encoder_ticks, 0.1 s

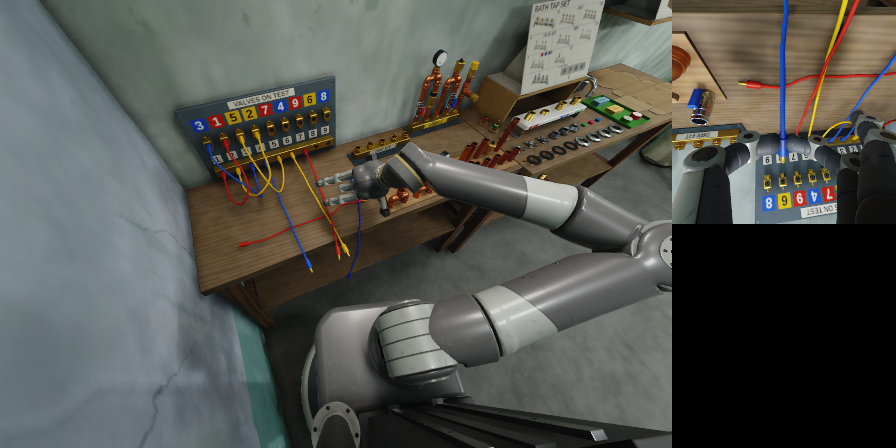R joints 87 72 108 142 -105 61 -56, 521 33 134, 57 30 -76, -31 94 15, 6, tips 0 -17 157, 30 95 176, 0 12 160, -30 105 172. Torso joints 635. Base. Camera 10 148 692, 56 -6 -83, -11 -99 0
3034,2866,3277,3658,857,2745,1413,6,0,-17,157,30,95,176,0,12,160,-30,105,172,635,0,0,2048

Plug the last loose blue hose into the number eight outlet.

2941,2865,3190,3578,863,2741,1397,0,0,-4,150,30,95,176,0,-8,147,-30,107,171,635,0,0,2048
